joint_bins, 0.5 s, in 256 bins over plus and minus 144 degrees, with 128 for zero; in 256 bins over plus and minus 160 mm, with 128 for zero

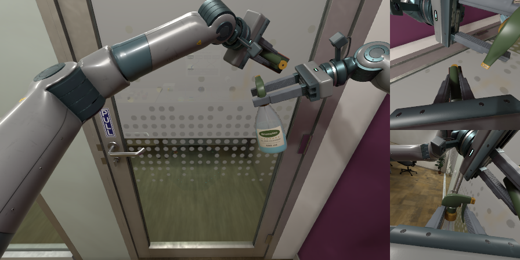R joints 99 58 -77 97 -42 56 -52, 640 -183 520, 22 89 -40, 97 -17 16, 52. L joints 105 5 -74 76 -109 47 -75, 748 -239 614, 58 -74 -35, -1 43 -90, 24. Torso joints 695. Base. Head 0 30. Camera 144 -3 695, 87 0 -50, 0 -100 0

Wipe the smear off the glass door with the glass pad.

128 128 128 128 128 128 128 98 123 134 126 138 122 126 133 1 128 128 128 128 128 128
